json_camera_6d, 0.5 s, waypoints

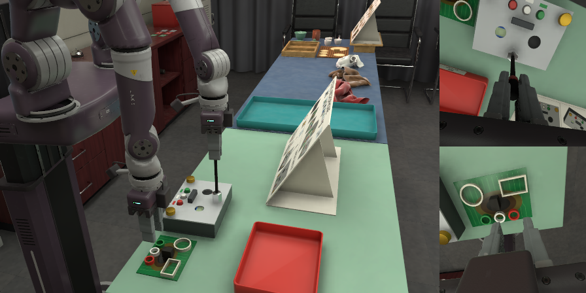R -148 187 870, 2 89 46, -28 44 -85, 30. L -11 16 987, 3 89 45, 14 -44 88, 13. Base. Camera 1451, -3 -89 -45
{"right": {"position": [-0.148, 0.187, 0.870], "rotation": [0.959, 0.111, -0.262, -0.284, 0.442, -0.851], "gripper": 0.030}, "left": {"position": [-0.011, 0.016, 0.987], "rotation": [-0.990, -0.038, 0.136, 0.139, -0.445, 0.885], "gripper": 0.013}, "base": [0.000, 0.000, 0.000]}

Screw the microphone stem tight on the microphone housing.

{"right": {"position": [-0.148, 0.186, 0.870], "rotation": [0.959, 0.111, -0.262, -0.284, 0.442, -0.851], "gripper": 0.030}, "left": {"position": [-0.012, 0.015, 0.988], "rotation": [-0.237, -0.438, 0.867, 0.971, -0.133, 0.199], "gripper": 0.000}, "base": [0.000, 0.000, 0.000]}
